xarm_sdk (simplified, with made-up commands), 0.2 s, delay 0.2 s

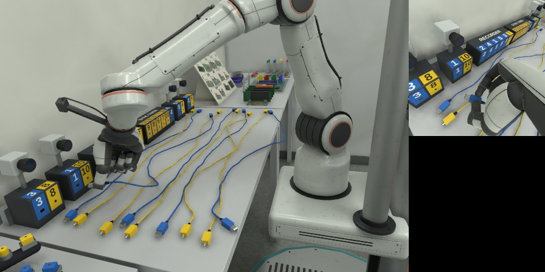R 585 315 65, 28 28 -92, 45 -88 -14, 1, tips 25 51 154, 26 82 157, 9 64 89, -15 61 79, -31 59 72. Base. Camera 86 826 429, 35 -87 -36, -94 -34 -8
arm.set_servo_cartesian([584.6, 315.1, 65.1, -171.4, -21.8, 23.8])
arm.set_gripper_position(7)
arm.move_thumb(24.7, 51.0, 154.2)
arm.move_index(25.8, 82.4, 156.9)
arm.move_middle(9.3, 64.3, 89.5)
arm.move_ring(-14.7, 61.0, 79.4)
arm.move_little(-31.4, 59.2, 72.2)
base.move(0.0, 0.0, 0.0)

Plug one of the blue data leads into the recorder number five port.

arm.set_servo_cartesian([597.0, 218.1, 63.8, -172.4, -22.3, 11.8])
arm.set_gripper_position(0)
arm.move_thumb(25.7, 59.8, 150.3)
arm.move_index(27.0, 73.5, 152.0)
arm.move_middle(9.3, 64.3, 89.3)
arm.move_ring(-15.0, 61.5, 78.9)
arm.move_little(-30.9, 59.1, 72.0)
